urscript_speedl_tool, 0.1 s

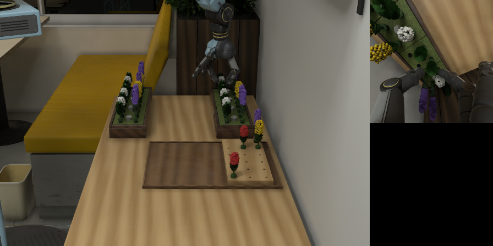R 153 645 1959, 8 99 12, -83 0 56, 33, tips 0 -29 176, 30 114 166, 0 28 179, -30 106 171. Base. Camera 780, 0 39 92, 100 0 0

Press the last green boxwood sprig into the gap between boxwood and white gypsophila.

speedl(in_tool([0.047, -0.082, -0.156, 0.03, 0.05, 0.06]), a=5)
rq_move(223)
set_thumb([0.000, 0.000, 0.000])
set_index([0.000, 0.000, 0.000])
set_middle([0.000, 0.013, 0.009])
set_ring([0.000, -0.015, 0.013])
set_base([0.000, 0.000, 0.00])
